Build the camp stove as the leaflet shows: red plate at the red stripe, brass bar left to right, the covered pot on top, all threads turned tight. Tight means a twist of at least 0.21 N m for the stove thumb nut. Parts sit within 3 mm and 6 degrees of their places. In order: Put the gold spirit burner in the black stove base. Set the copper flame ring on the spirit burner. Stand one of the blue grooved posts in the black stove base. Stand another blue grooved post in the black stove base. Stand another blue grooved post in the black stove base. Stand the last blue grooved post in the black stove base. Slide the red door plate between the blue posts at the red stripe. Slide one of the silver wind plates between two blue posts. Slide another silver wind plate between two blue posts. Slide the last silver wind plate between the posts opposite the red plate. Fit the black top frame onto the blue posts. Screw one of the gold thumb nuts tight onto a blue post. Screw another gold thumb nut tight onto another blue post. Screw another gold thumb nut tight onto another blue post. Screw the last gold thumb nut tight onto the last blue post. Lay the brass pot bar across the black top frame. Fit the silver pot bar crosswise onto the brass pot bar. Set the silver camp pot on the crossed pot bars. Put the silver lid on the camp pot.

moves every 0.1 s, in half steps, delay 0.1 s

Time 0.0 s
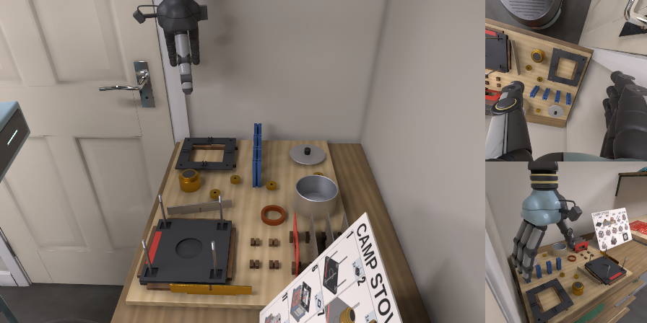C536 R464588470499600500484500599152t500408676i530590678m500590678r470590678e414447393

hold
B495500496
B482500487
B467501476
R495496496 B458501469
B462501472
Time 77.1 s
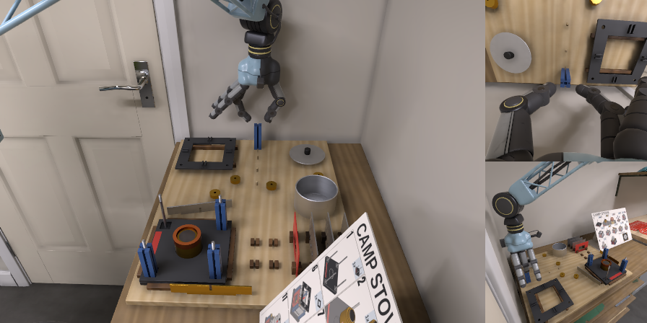C536 R510629483497600500400497506036t500469676i530625657m500528678r470624657e453506400

R498532501r500500499
R498524501
R500512500r500502498
Rr500503497
Rr500503497
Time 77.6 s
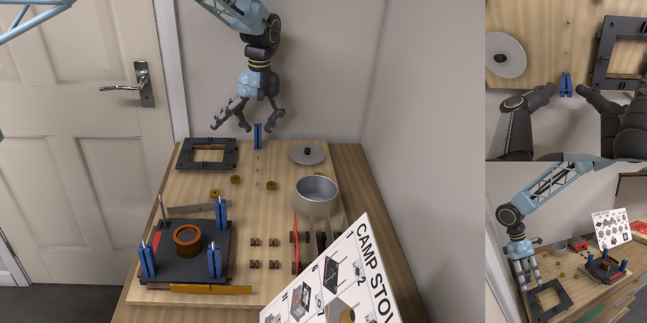C536 R510636482497600500400498506036t500469676i530625657m500528678r470621661e454509401

Rt500504500m500496500r500503497
Rt500508500m500492500
Rt500511500m500489500
Rt500512500m500489500
Rt500504499i500499501m500494498
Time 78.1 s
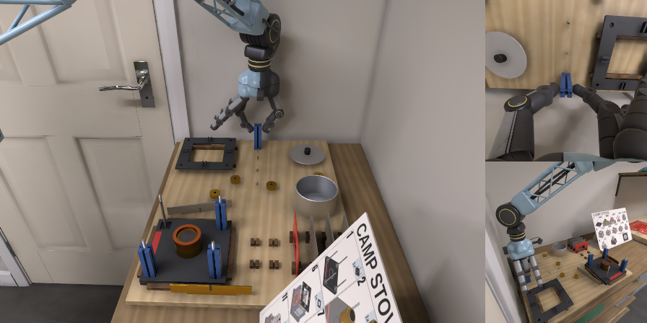C536 R511636482498600500400498506020t500477676i530625657m500520679r470620661e454509401

Rt500510496i500495504m500484493r500501499
Rt500517492i500493506m500471486r500498502
Rt500522490i500492506m500466483r500495504
Ri500492506m500467483r500493505
Rt500522490i500492506m500466483r500493505
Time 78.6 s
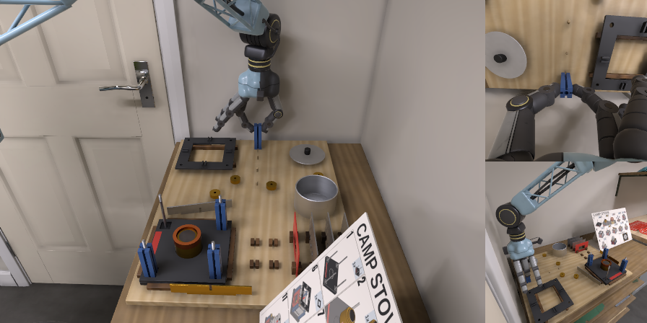C536 R510636482498600500400498506015t500480676i530617663m500518678r470616665e454509401

Ri500492505r500493505
Ri500492505r500492505
Ri500492505
R500484500i500492505
R499458498i500492505r500496502
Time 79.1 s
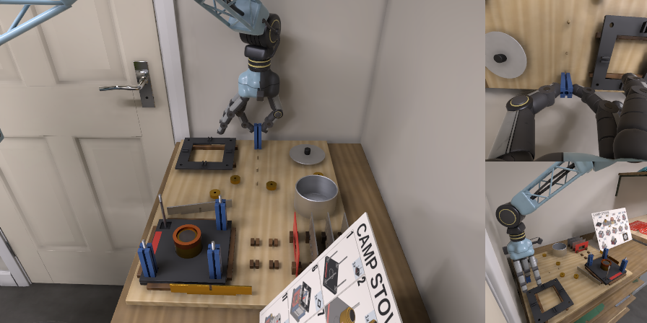C536 R510636482498600500400498506015t500480675i530605671m500518678r470605672e454509401

R488440481
R468442451i500496502r500496502
R452454424i500499500r500496502
R444462410
R441468406i500499500r500497501
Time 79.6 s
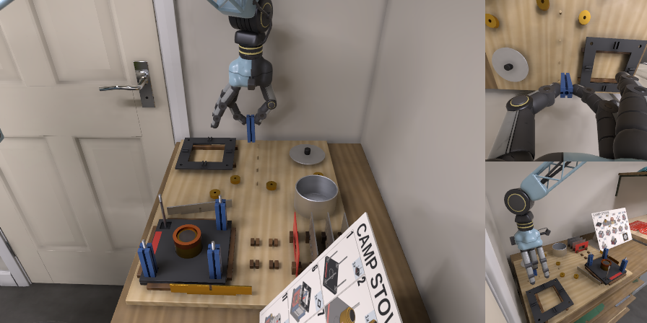C536 R504624472498600500400498506015t500480675i530597675m500518678r470599675e450496393

R441472406500500503500i500497501
R440472408r500497501
R440472408
R440470408
R441472406
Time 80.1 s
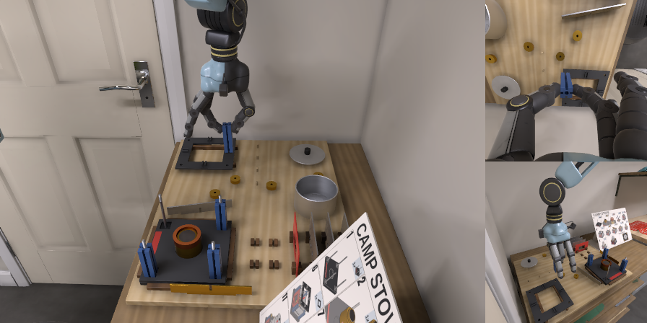C536 R488616449498600500400498505015t500480675i530595676m500518678r470596676e440476376

R441472406
R440472408
R441470409
R440472408
R443472408
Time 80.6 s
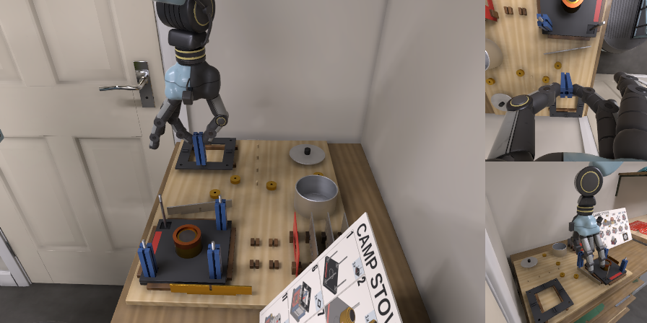C536 R474610428498600500400498505015t500480675i530595676m500518678r470595676e425460361

R441472409
R441472409
R441474409
R453488425
R471514452
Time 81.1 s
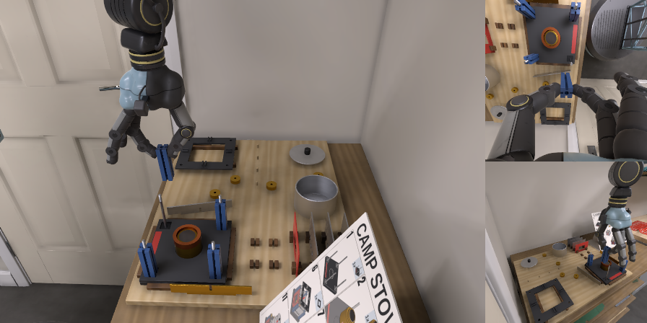C536 R457602402498600500400498505015t500480675i530595676m500518678r470595676e406448349

R487526480500500503500
R496518495
hold
R500500500
hold
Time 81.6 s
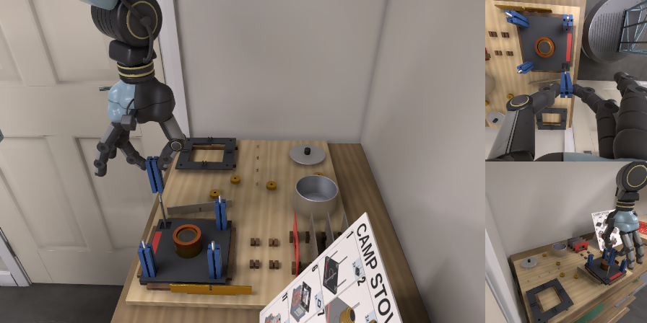C536 R454606398497600500400497505015t500480675i530595676m500518678r470595676e404447347

hold
hold
hold
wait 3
R502502499501502504500
R502506499
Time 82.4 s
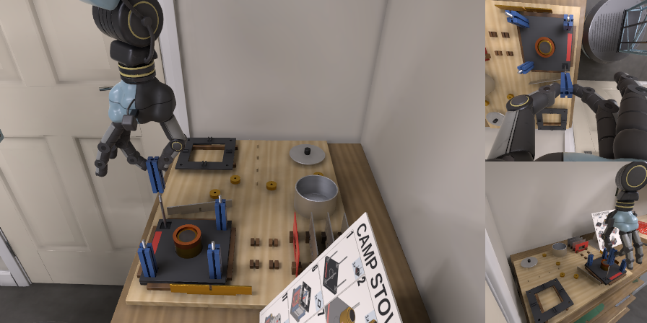C536 R455606398497600500400497505015t500480675i530595676m500518678r470595676e404447347

R502508499
R500508500
R498510501
R500512500
R500510500
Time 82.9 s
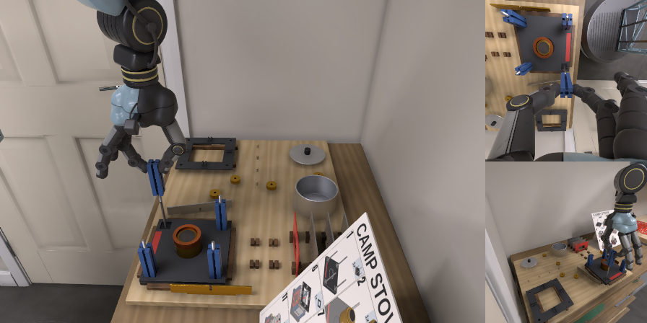C536 R455608398495600501400495506015t500480675i530595676m500518678r470595676e407449346

R500510500
R500510500
R500510500
R499510498
R499510498
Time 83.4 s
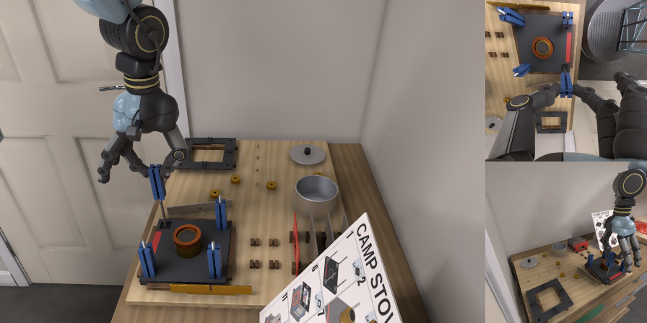C536 R455611398495600501400495506015t500480675i530595676m500518678r470595676e410450347

R500510500
R500510500
R500510500
R500508500
hold
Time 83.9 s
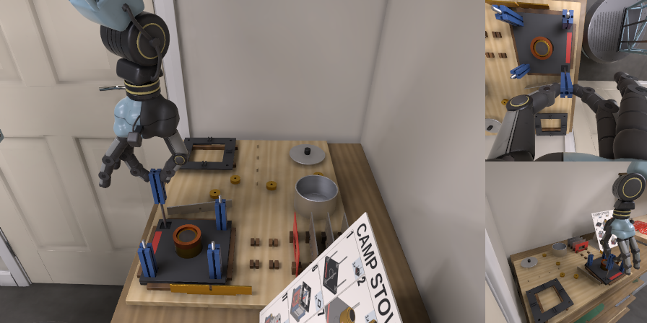C536 R455614398495600501400495506015t500480675i530595676m500518678r470595676e412451347

hold
hold
R499518498
R499538498
R500556500
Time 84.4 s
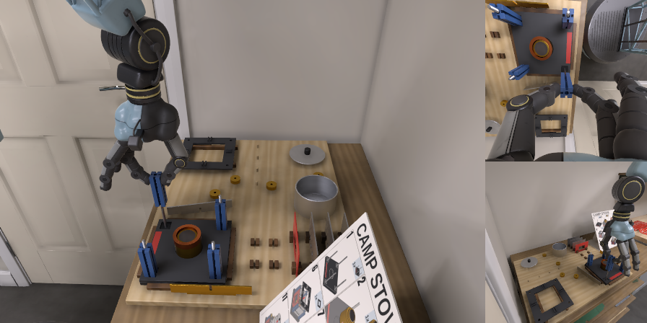C536 R454617398495600501400495506015t500480675i530595676m500518678r470595676e413452348

R500560500
R498558501
R498550501
R500534500
R502518499
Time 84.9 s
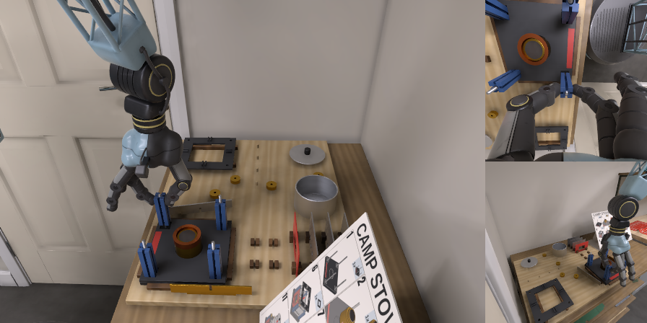C536 R454631398495600501400495506015t500480675i530595676m500518678r470595676e425460352

R500512500
R500510500
R500506500
hold
hold
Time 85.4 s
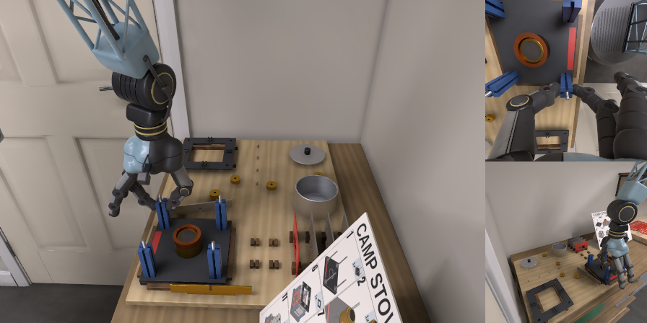C536 R455634398495600501400495506015t500480675i530595676m500518678r470595676e427462354

Rt500511496m500481493
Rt500499500m500499500
Rm500501500
hold
Rt500500499m500500499
Rt500499500
Rt500495500i500502499m500504500r500502499
Rt500491500i500515492m500509500r500515492
Ri500520489m500508500r500517491
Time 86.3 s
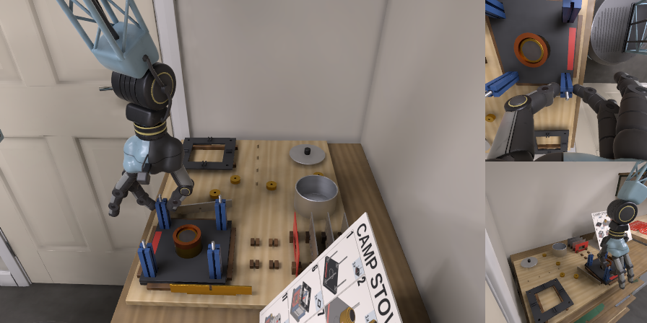C536 R455634398495600501400495506020t500477676i530595676m500521678r470595676e427462354

Rt500496500i500520488m500504500r500516490
Ri500515489r500515489
Ri500509492r500512491
Ri500505495r500508493
Ri500505496
